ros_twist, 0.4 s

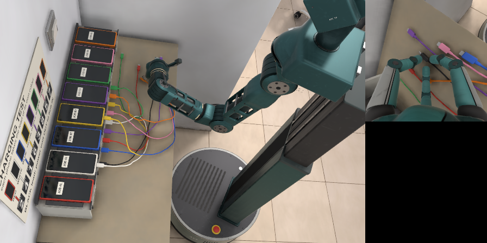R 497 -100 29, 25 -50 -83, -36 75 -56, 20, tips 0 -19 153, 16 9 153, -16 9 153. Base. Camera 205 733 1228, 7 -49 -87, -89 -41 17

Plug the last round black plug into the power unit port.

twist: {linear: {x: 0.000, y: -0.002, z: -0.017}, angular: {x: 0.00, y: 0.00, z: -0.01}}
gripper: {position: 0.040}
thumb: {thumb_x: 0.000, thumb_y: -0.011, thumb_z: 0.000}
index: {index_x: 0.007, index_y: 0.004, index_z: 0.000}
middle: {middle_x: -0.008, middle_y: 0.005, middle_z: 0.000}
cmd_vel: {linear: {x: 0.000, y: 0.000}, angular: {z: 0.000}}
